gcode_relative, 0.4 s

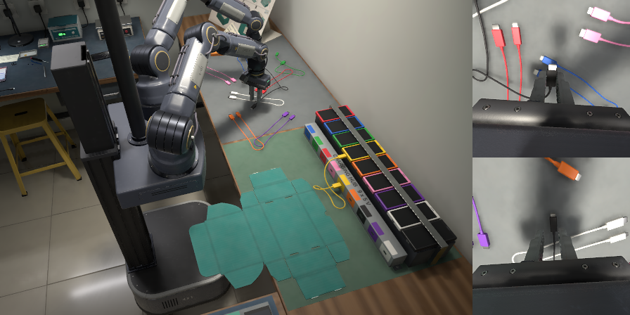R 461 208 46, 0 0 -100, -66 75 0, 23. L 517 404 66, 0 -1 -100, -53 85 0, 15. Base. Camera 20 -1013 998, 19 68 -71, 96 -29 -2

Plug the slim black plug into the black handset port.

T1 G91 G1 X-1.5 Y-0.4 Z-28.3 A0.2 B-0.3 C-1.3 S22.7
T2 G91 G1 X0.0 Y0.0 Z0.0 A0.0 B0.0 C0.0 S0.0
